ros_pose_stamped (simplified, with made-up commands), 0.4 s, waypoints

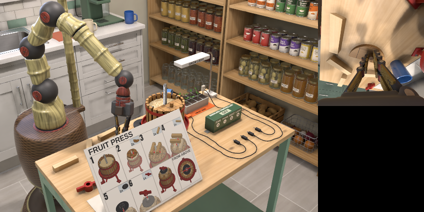R 484 130 41, 18 -27 -95, 86 52 1, 15. Base. Camera 1558 -581 948, -65 57 -50, 66 75 -1
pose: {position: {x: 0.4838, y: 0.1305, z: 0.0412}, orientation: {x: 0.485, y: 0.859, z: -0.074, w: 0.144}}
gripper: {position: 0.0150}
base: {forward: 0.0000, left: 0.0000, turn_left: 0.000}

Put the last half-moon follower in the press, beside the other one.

pose: {position: {x: 0.4833, y: 0.1312, z: 0.0621}, orientation: {x: 0.470, y: 0.868, z: -0.073, w: 0.145}}
gripper: {position: 0.0074}
